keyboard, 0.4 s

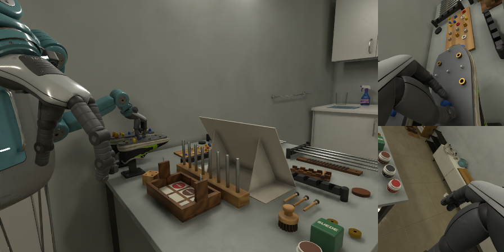R -156 90 265, 0 100 0, 93 0 -38, 96, tips 15 -12 123, 21 106 124, 4 106 125. L -248 233 1032, 0 100 0, -44 0 -90, 9, tips 15 -30 125, 15 -65 126, 6 -42 70. Base. Camera 416, -1 18 98, 100 4 0

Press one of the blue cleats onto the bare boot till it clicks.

L> d2 r16 w9 x1 index 0 1 -1 middle 0 0 2
